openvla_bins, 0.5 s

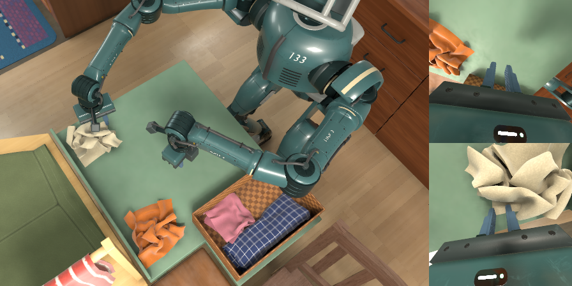R -365 -64 1334, -5 41 91, -89 40 -23, 22. L -89 47 1179, -4 41 91, 61 -71 35, 20. Base. Camera 1212, 4 -42 -91

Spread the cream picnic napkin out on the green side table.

128 127 127 126 129 128 40 128 128 128 128 128 128 47 128 128 128
